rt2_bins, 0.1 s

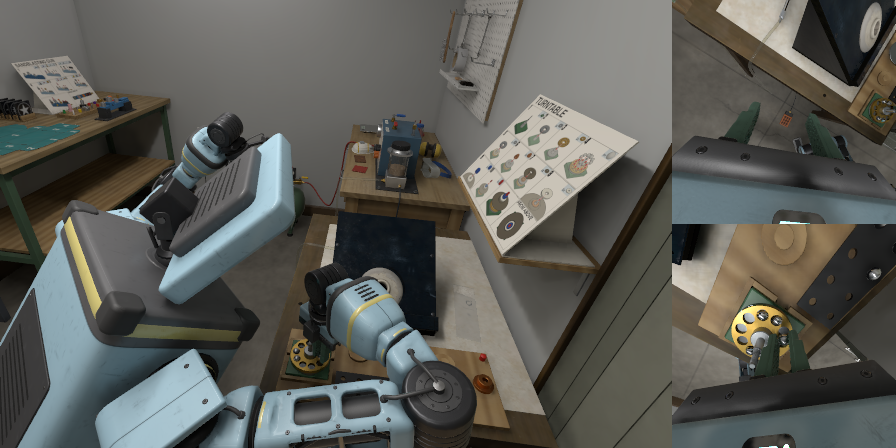R 394 -150 75, -1 -1 -100, 8 -100 1, 15. L 484 272 280, 38 -19 -91, -42 -91 1, 65. Base. Camera 26 -569 756, 58 64 -51, 77 -63 8

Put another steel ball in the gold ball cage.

0 128 128 128 128 128 128 225 128 128 128 128 128 128 105 128 128 128
